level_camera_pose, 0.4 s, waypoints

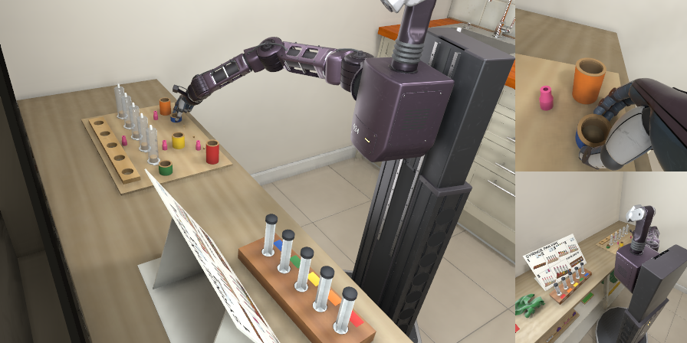R -256 738 1427, -42 90 -9, -19 0 98, 38, tips 13 14 104, 20 65 105, 5 65 105, -8 34 56, -18 33 50. Base. Camera 765, 3 56 83, 100 -6 0
R436684607458590491481500598038t500500500i500500500m500500500r500500500l500500500 B500500500

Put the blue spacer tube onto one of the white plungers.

R436685607458590491481500598023t500506499i500497500m500496500r500500499l500500499 B500501500
